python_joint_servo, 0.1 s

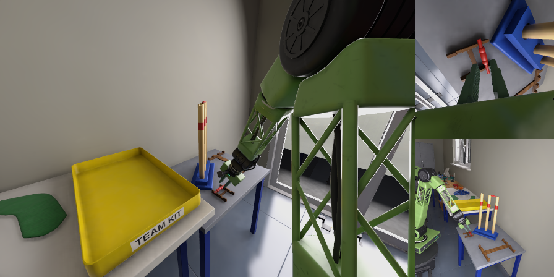R joints -3 12 131 56 23 -1, 647 112 60, 35 34 -87, 62 61 49, 22. Torso joints 190. Base. Head 0 19. Camera 33 194 533, 94 -1 -33, -1 -100 0
arm.servo_j([-0.057, 0.217, 2.293, 0.980, 0.398, -0.019])
arm.gripper.move(0.022)
torso.move(0.190)
base.move(0.000, 0.000, 0.000)
head.move(-0.007, 0.336)

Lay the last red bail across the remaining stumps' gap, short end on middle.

arm.servo_j([-0.057, 0.218, 2.298, 0.988, 0.396, -0.029])
